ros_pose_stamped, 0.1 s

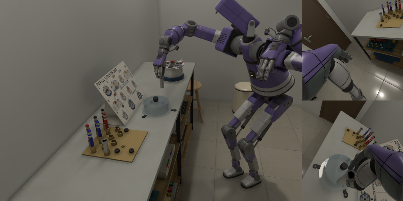R 629 -145 204, 0 0 -100, 76 65 0, 22, tips 14 28 124, 24 65 125, 6 65 125, -11 43 56. L 329 399 341, 0 0 -100, -92 -39 0, 96, tips 15 12 123, 21 -106 124, 4 -106 125, -13 -107 122. Base. Camera 1091 1160 731, -25 -86 -45, -95 31 -7
right_pose: {position: {x: 0.6285, y: -0.1455, z: 0.2044}, orientation: {x: 0.419, y: 0.908, z: 0.000, w: 0.001}}
right_gripper: {position: 0.0223}
right_thumb: {thumb_x: 0.0144, thumb_y: 0.0278, thumb_z: 0.1241}
right_index: {index_x: 0.0235, index_y: 0.0652, index_z: 0.1252}
right_middle: {middle_x: 0.0058, middle_y: 0.0650, middle_z: 0.1249}
right_ring: {ring_x: -0.0107, ring_y: 0.0433, ring_z: 0.0556}
left_pose: {position: {x: 0.3292, y: 0.3993, z: 0.3409}, orientation: {x: -0.833, y: 0.553, z: 0.000, w: 0.000}}
left_gripper: {position: 0.0960}
left_thumb: {thumb_x: 0.0151, thumb_y: 0.0120, thumb_z: 0.1231}
left_index: {index_x: 0.0211, index_y: -0.1057, index_z: 0.1242}
left_middle: {middle_x: 0.0040, middle_y: -0.1062, middle_z: 0.1253}
left_ring: {ring_x: -0.0125, ring_y: -0.1069, ring_z: 0.1215}
base: {forward: 0.0000, left: 0.0000, turn_left: 0.000}

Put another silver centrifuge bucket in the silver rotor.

right_pose: {position: {x: 0.6298, y: -0.1449, z: 0.2041}, orientation: {x: 0.419, y: 0.908, z: -0.001, w: 0.000}}
right_gripper: {position: 0.0077}
right_thumb: {thumb_x: 0.0162, thumb_y: 0.0498, thumb_z: 0.1172}
right_index: {index_x: 0.0219, index_y: 0.0538, index_z: 0.1214}
right_middle: {middle_x: 0.0057, middle_y: 0.0545, middle_z: 0.1210}
right_ring: {ring_x: -0.0103, ring_y: 0.0429, ring_z: 0.0560}
left_pose: {position: {x: 0.3302, y: 0.3999, z: 0.3404}, orientation: {x: -0.833, y: 0.553, z: 0.000, w: -0.001}}
base: {forward: -0.0221, left: -0.0169, turn_left: 0.000}
